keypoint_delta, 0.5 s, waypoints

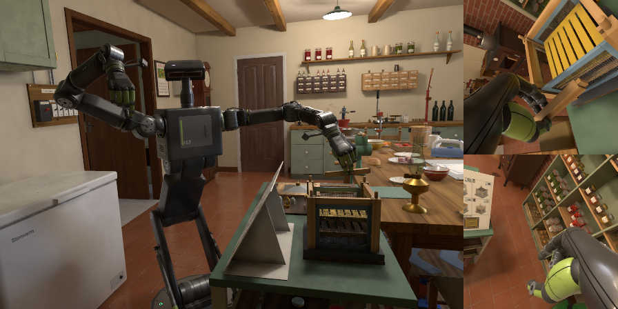R -334 27 1014, 0 100 0, 52 0 -86, 22, tips 15 21 124, 15 72 125, 6 43 74, -10 40 66, -21 39 60. L 434 286 1178, 35 94 1, -1 -1 100, 10, tips 15 -33 124, 23 -59 125, 6 -59 125, -10 -42 59, -21 -41 54. Base. Camera 514, -1 17 99, 100 4 0

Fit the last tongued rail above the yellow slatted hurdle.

R500500500503499497498499504t501500500i500500500m500500500r500500500l500499501 L437470445504499471495499493t500495499i499503499m500503499r500499498l500500499 B500500500
